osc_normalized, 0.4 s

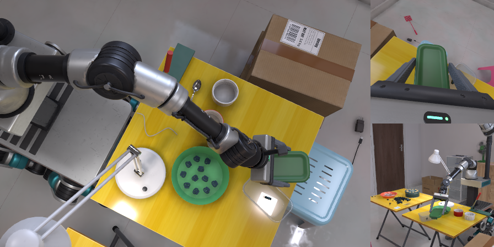R 838 175 99, 64 20 -74, 34 -94 4, 100. Camera 589 -22 1126, -8 17 -98, 90 44 0

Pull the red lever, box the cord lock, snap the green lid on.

[0.035, -0.249, 0.019, 0.044, 0.050, -0.428, -0.41]
